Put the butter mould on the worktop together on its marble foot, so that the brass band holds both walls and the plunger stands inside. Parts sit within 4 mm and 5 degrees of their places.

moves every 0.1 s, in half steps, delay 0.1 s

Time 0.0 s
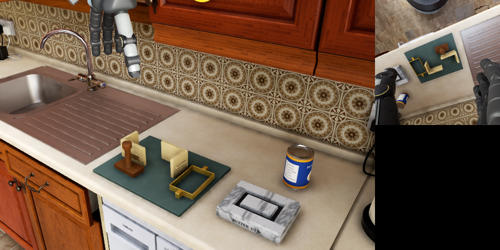C528 R461564449500600500452500588152t500408676i530590678m500590678r470590678e384439383

hold
R504504501t500503500i500497500m500497500r500497500
R511510505500502500500t500507500i500493500m500493500r500493500
R520522510500506500500t500510500i500490500m500490500r500490500
R529534513502514501500t500510499i500490499m500490499r500490499
R533544514502522501500t500509499i500490499m500490499r500490499
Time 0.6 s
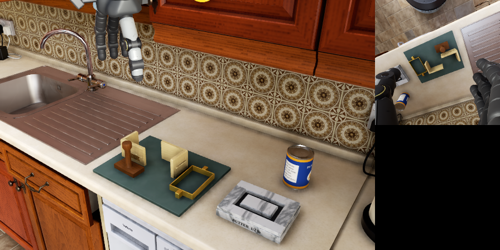C528 R464568451500600500456500590141t500416677i530581679m500581679r470581679e386440386

R537552515504532501500t500508500i500490500m500490500r500490500
R535558517504538501500t500507500i500489500m500489500r500489500
R533558514504538499500t500507500i500489500m500489500r500489500
R531558516504538499500t500507500i500489500m500489500r500489500
R531558514504538499500t500507499i500489500m500489500r500489500
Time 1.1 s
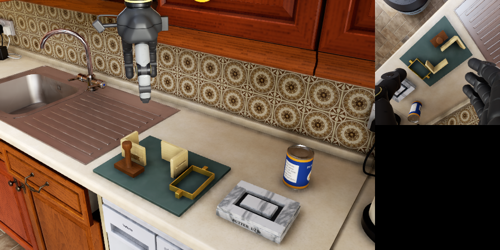C528 R474583455499600503486497599114t500427676i530565678m500565678r470565678e396447396

R531560514504538499500t500508499i500489500m500489500r500488500
R529562515504538499500t500509499i500488500m500488500r500488500
R527562514504538499500t500510500i500488500m500488500r500488500e521532542
R528562512505538497500t500510500i500488500m500488500r500489500
R526560512505538497500t500510500i500488500m500488500r500488500
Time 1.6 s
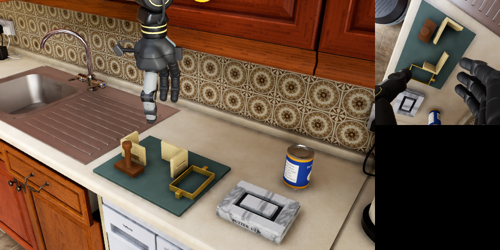C528 R482600459501600506523494597085t500439676i530548678m500548678r470547678e404456407

R526560510505540497500t500510500i500488500m500488500r500488500
R524560511505538497500t500510500i500495500m500495500r500495500
R522560511503532497500t500511500i500495500m500495500r500495500
R519552508502526499500t500512500i500496500m500496500r500496500
R515542507502516499500t500512500
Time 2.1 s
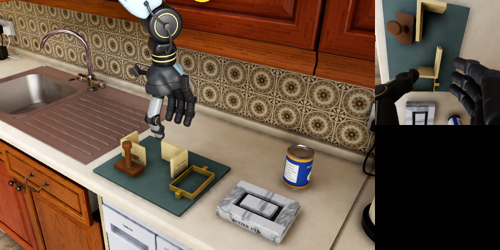C528 R489618462505600508556491582057t500455676i530535678m500535678r470535678e411468419

R511532505501508498500t500502500i500498500m500498500r500498500
R504524501501504498500t500510498i500494499m500494499r500494499
R502514501t500502500i500500501m500500501r500500501
Ri500501500m500501500r500501500
Rt500508499i500498499m500498499r500498499
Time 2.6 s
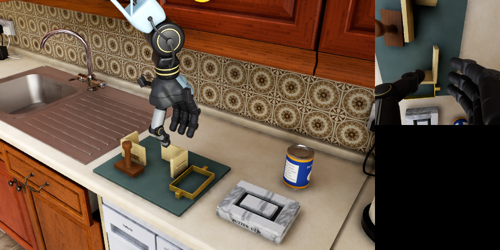C528 R491623463506599508560489579044t500463675i530531678m500531678r470531678e413471421

Rt500502501i500501500m500501500r500501500
Rt500499500i500500501m500500501r500500501
R500504500t500500501i500497501m500497501r500497501
R500508500t500504500i500495500m500495500r500495500
R501514498t500508500i500494499m500494499r500494499
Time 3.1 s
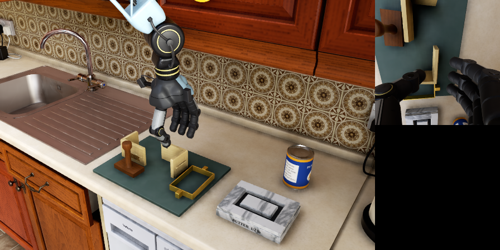C528 R491624463506599509560489580042t500465676i530530679m500530679r470530679e414471421

R501518498t500505500i500494500m500494500r500494500
R500522500t500505500
R500522500t500505500i500497500m500497500r500497500
R500522500t500505499i500498499m500498499r500498499
R499524498t500501500i500499500m500499500r500499500
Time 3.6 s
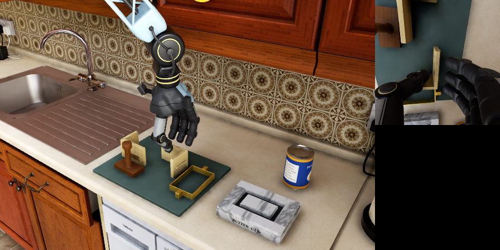C528 R491629463506599508560489580027t500473676i530523678m500523678r470523678e416474422

R500522500t500503500i500496500m500496500r500496500
R500516500t500504500i500496500m500496500r500496500e503512511
R500512500i500495500m500495500r500495500
R498512499t500504500i500495500m500495500r500495500
R501508498t500504500i500495500m500495500r500495500
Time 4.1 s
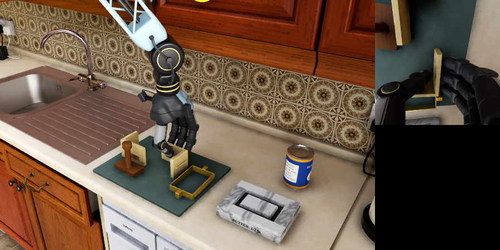C528 R491634463506599508560489580017t500478675i530519678m500519678r470519678e418477424

Ri500495500m500495500r500495500
Rt500504501i500495500m500495500r500495500
Rt500504501i500495500m500495500r500495500
Rt500504500i500495500m500495500r500495500
R500488500t500502499i500499499m500499499r500499499
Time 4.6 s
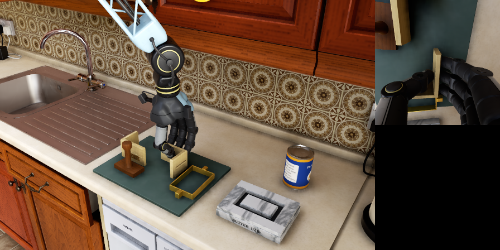C528 R491635463507599509560489580007t500482676i530512678m500512678r470512678e418477425

R500472500t500509496i500496498m500496498r500496498
R509454492t500515493i500493497m500493497r500493497
R525442480t500518492i500492497m500492497r500491497
R546444466499500502500
R565456451i500492497m500491497
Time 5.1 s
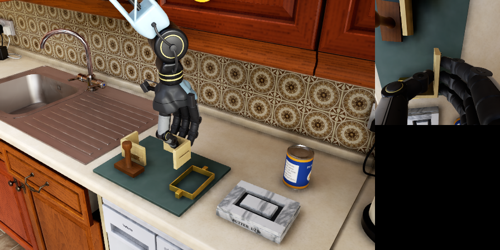C528 R494624460507599509560489580004t500483675i530511678m500511678r470511678e416473421

R579472440500498500500
R580484434
R582494435e546518472
R582500435e549524475
R582506435500498500500e552526472
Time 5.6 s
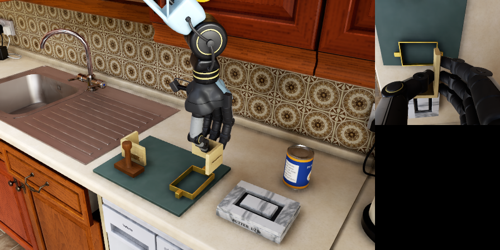C528 R515619443506599509559490580004t500483675i530511678m500511678r470511678e426473412

R582510435
R582516437
R582520437
R574520441501498498500
R566522449
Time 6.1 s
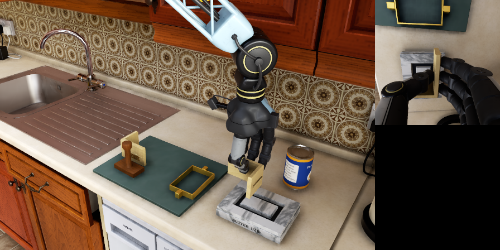C528 R538623425505599509558490581004t500483675i530511678m500511678r470511678e442483403

R547522462
R531520474
R517512486
hold
R500500500
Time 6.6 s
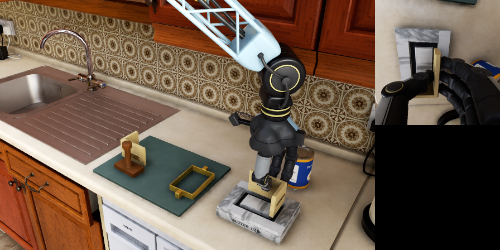C528 R547628418506599509557489581004t500483675i530511678m500511678r470511678e451490398

hold
hold
R500504500498500501500
R501510502494500500500
R501514504494500500500
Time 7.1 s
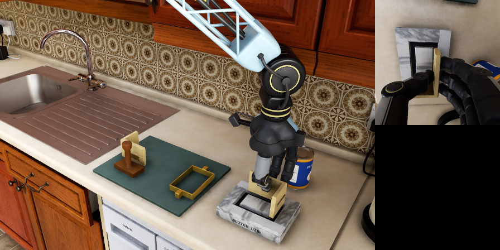C528 R547629418505600508557491581004t500483675i530511678m500511678r470511678e451491398

R499512502
R501512498
R501510498
R499508502
R499506502
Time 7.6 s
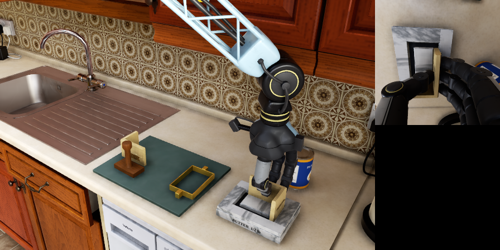C528 R548632418505600506557492582004t500483675i530511678m500511678r470511678e452493400

R500504500
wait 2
Rt500511495i500494498m500494497r500494497
R498500499t500503498i500498499m500498499r500498499
Rt500499500i500501500m500501500r500501500
R500498500
Ri500501500m500501500r500501500
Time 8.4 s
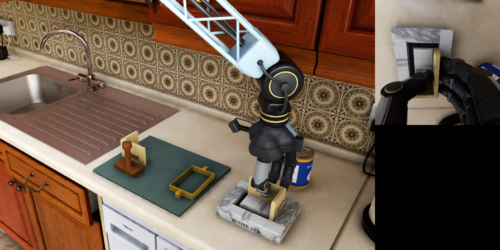C528 R547632418505600506557492582007t500482676i530512678m500512678r470512678e452494400

R500500500t500499500i500501500m500501500r500501500
Rt500497500i500504500m500504500r500504500
Rt500493500i500507500m500508500r500508500
Rt500494500m500507500r500507500
R500496500t500499500i500502500m500502500r500502500
R498480499t500498500i500504500m500503500r500503500
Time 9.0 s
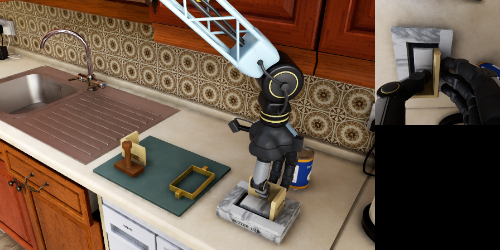C528 R547632418505600506557492582020t500476676i530519678m500519678r470520678e452494400

R493464502500498500500t500498500i500504500m500503500r500503500e485478502
R473450507500492500500t500498500e470460503
R449444516500484500500m500502500
R428446524501472498500
R414458530499462498500
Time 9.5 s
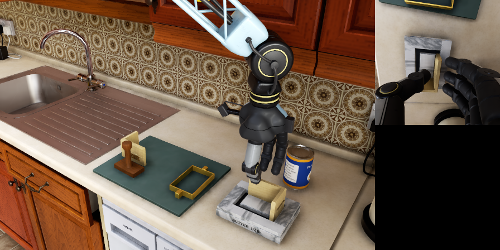C528 R540621421506600507550492586024t500474676i530523678m500522678r470522678e445485400

R405470538499456498500
R403478544499454498500t500501500
R405482545499454498500
R406488547501454498500
R405492551501452498500e456466499
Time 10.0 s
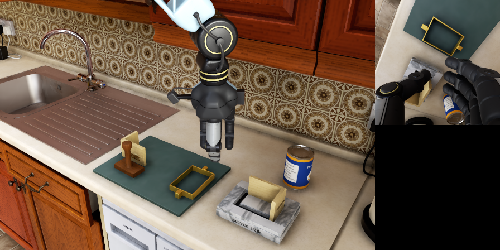C528 R514614432506599508509491599024t500475676i530523678m500523678r470523678e430468398

R407494551501452498500
R410496556501454498500
R411500559501454498500
R413504561501454498500
R414506564502454499500
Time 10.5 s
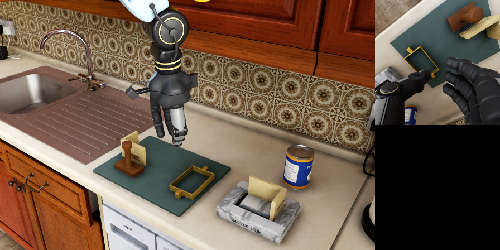C528 R489613447505599511465491593024t500475676i530523678m500523678r470523678e419460397

R416506565502454499500
R420510566502454499500
R421516568502454501500
R427520570502458501500e496510526
R439524565504468499500e497514532
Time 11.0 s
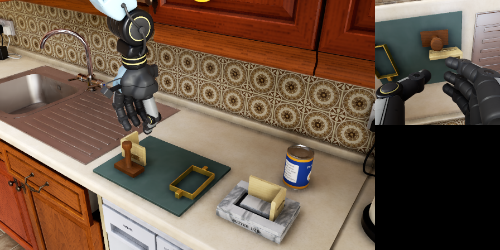C528 R467616466500599514428490569024t500475676i530523678m500523678r470523678e415459400

R450526556504480499500e499516531
R466528536502490501500e503518524
R484524520
R494512507
R498504499
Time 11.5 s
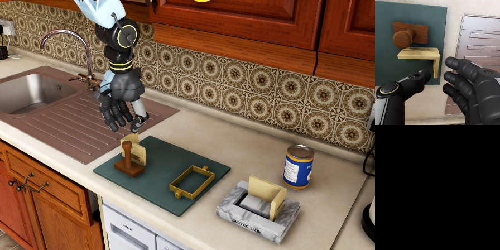C528 R457623477499599516420490559024t500475676i530523678m500523678r470523678e415463408

R501500498500500500500
hold
R500502500
R500510500
R501520502
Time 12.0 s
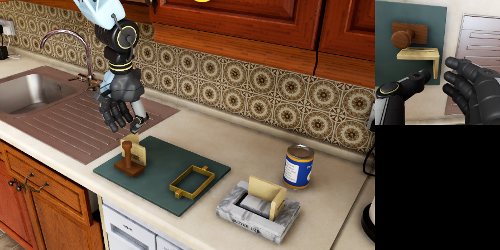C528 R457623477499599516420490559024t500475676i530523678m500523678r470523678e415463409

R501528502
R501532502t500502500i500498500m500497500r500497500
R500534500t500505500i500495500m500495500r500494500
R500532500m500495500
R500524500t500505500i500495500m500494500r500494500
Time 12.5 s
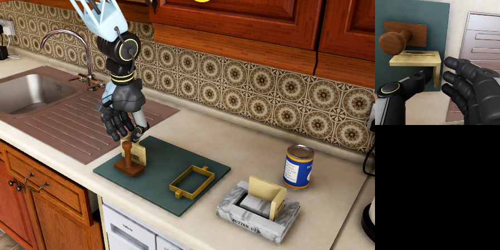C528 R457632478499599516420490559018t500478676i530520678m500520678r470519678e419468412

R500516500t500505500i500495500m500494500r500494500
R500508500t500505500i500495500m500494500r500494500
Rt500505500i500495500m500494500r500494500
Rt500499500i500495500m500498500r500494500
Rt500502499i500499499r500498499
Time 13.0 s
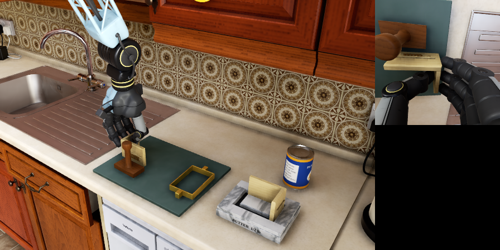C528 R457635478499599516420490559006t500483676i530514679m500513679r470512679e420470413

R501496498t500509496i500497498m500496497r500496497
R501480498t500516493i500494497m500493496r500494496
R500458500t500519492i500492497m500491496r500492496
R500432500
R501414498t500517493i500491497
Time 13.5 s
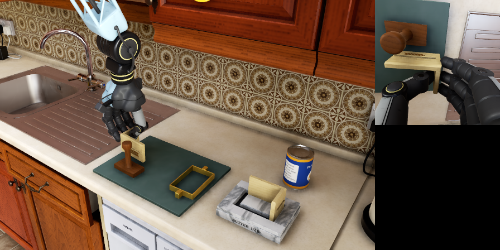C528 R457628478499599516420490559004t500484675i530513678m500512678r470510678e419467411

R501412498
R504420495e466462469
R520438483e480472471
R538454470e499482468
R562470452500498500500e519492464
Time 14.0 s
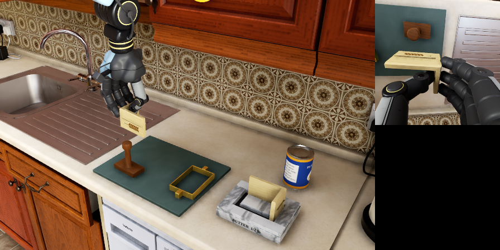C528 R460608475499599516420490559004t500484675i530513678m500512678r470511678e410456402

R576486441e532500464
R580498436500498500500e539508468
R580508436e542514471
R580514436500498500500e545518474
R582516437
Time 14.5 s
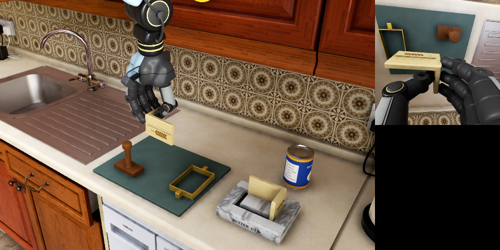C528 R480606459498599516419489557004t500484675i530513678m500512678r470511678e418457392

R579520438498498499500
R579524438
R577526438500498500500
R577528438
R577530438501498498500
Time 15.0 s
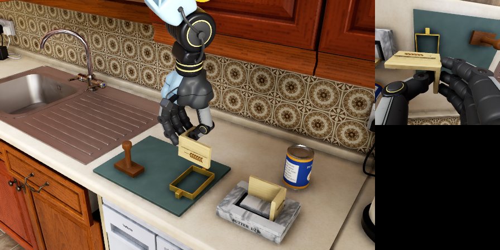C528 R502613441497599516417489555004t500484675i530513678m500512678r470511678e432463385

R577530439
R577532439e546538480
R574534443498498499500
R563534450
R553532457
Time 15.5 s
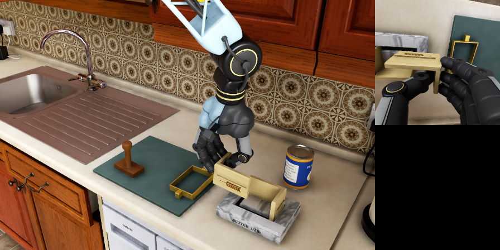C528 R522622425497599515416489554004t500484676i530513678m500512678r470511678e446474378

R536526469501500498500
R522520482
hold
R502502499
hold
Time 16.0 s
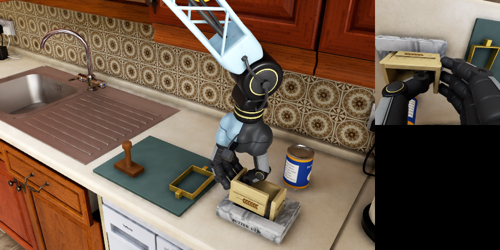C528 R530627419498599516416489554004t500484676i530513678m500512678r470511678e453481374

hold
R506502500497500497500
R512504502495500496500
R511510503495500496500
R510512503495500496500
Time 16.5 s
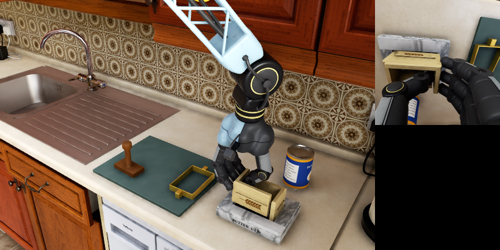C528 R531628420499599513416492554004t500484676i530513678m500512678r470511678e453481376

R504512501497500497500
R500512500
R498512499i500490496r500493498
R500510500
R500508500
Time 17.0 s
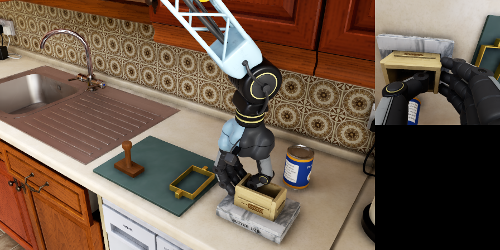C528 R532632420501599511416494554004t500484675i530513678m500512678r470511678e454484378

R500506500
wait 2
Rt500509497i500495498m500496499r500496499
R500500500t500499500i500499500m500499500r500499500
Ri500501500m500501500r500501500
hold
R500500500t500500499i500501500m500501500r500501500
Rt500499500i500501500m500501500r500502500
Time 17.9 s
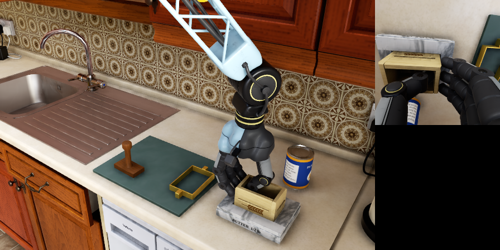C528 R532632420501599511416495554008t500482676i530514678m500513678r470512678e454484378

Rt500495500i500505500m500506500r500506500
Rt500493500i500506500m500507500r500508500
Rt500495500
R500498500t500499500i500501500m500501500r500502500
R500492500t500498500i500503500m500503500r500503500
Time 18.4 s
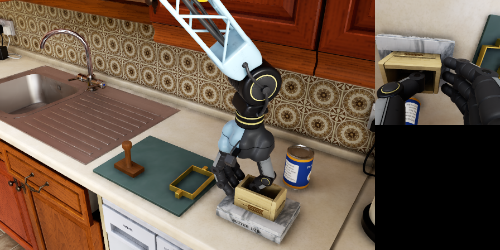C528 R532632420501599511416495554020t500477676i530520678m500520678r470520678e454484378

R498482499
R496472501t500494500i500506500m500506500r500506500
R494466505t500492500i500508500m500509500r500509500
R487464509498500499500t500489500i500511500m500511500r500511500
R479466515498500501500t500488500i500512500m500512500r500512500
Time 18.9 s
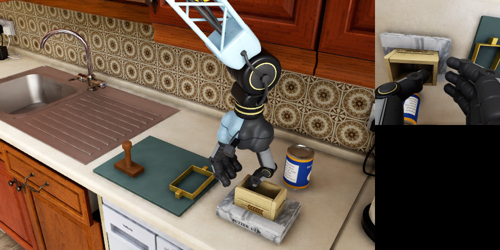C528 R531626420501599511416495554033t500471676i530527678m500527678r470527678e452481377

R468470522496500501500t500488500i500512500m500512500r500512500
R459474525496500501500t500488500i500512500m500512500r500511500e466472529
R451480531496500501500t500488500i500512500m500511500r500511500
R450488533496502501500t500487500i500512500m500511500r500512500
R450498533493502502500t500488500i500511500m500511500r500511500
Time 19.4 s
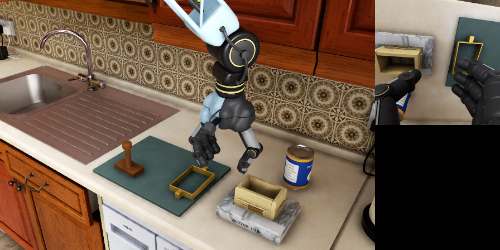C528 R521619427501600508416496554067t500454676i530545678m500544678r470544679e443473383

R450504533
R451514531496500501500
R455522526496500501500
R461530526496500501500
R468536524496500501500
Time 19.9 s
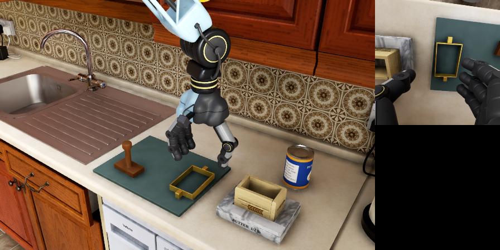C528 R508622435500600503417498555085t500445676i530553678m500553678r470553679e437471391

R476538516496502501500
R484538510
R490534505498500499500
R495528503
R498520501
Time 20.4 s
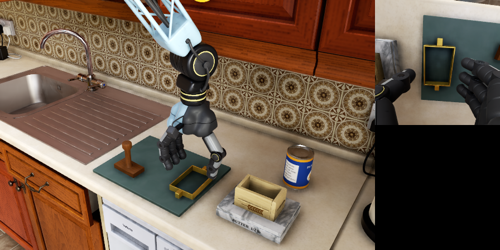C528 R503632439500600500417500556085t500444676i530553678m500553678r470553679e438475398

R500514500
hold
hold
hold
R498508499
R500520500t500502500i500499500m500498500r500499500
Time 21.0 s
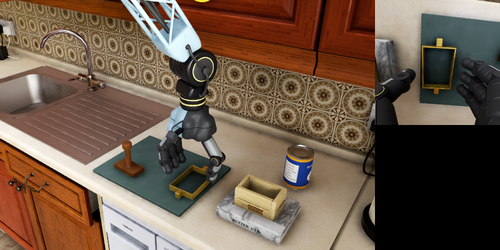C528 R503635439500600500417500556085t500444676i530553678m500553678r470553679e439477399

R500528500t500505500i500495500m500495500r500495500
R500528500t500508500i500492500m500491500r500492500
R500522500t500511500i500489500m500489500r500489500
R500516500t500503500i500499500m500499500r500499500e503512511
R500508500t500509499i500496499m500496499r500496499
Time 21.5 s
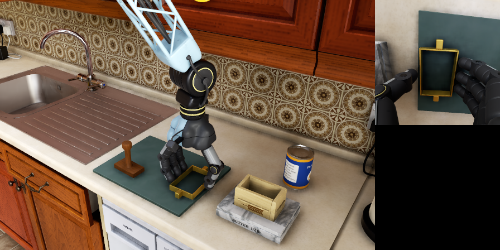C528 R503641439500600500417500556071t500451676i530546678m500546678r470546679e442481400

Rt500516497i500493499m500493499r500493499
Rt500522495i500489498m500489498r500489498
Rt500520496
R500498500500502500500t500522496i500486498m500486498r500486498
R501480498500506500500
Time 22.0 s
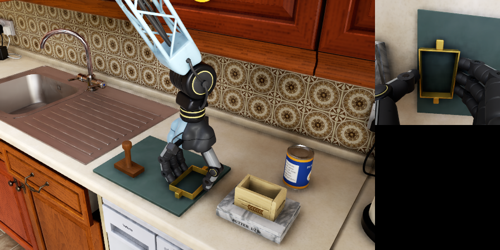C528 R503642439500600500417500556066t500455675i530545678m500545678r470544678e442481401

R503458497500512500500
R508438494500530500500r500487498
R516430490498548499500
R525432485498556499500
R533440481500558500500
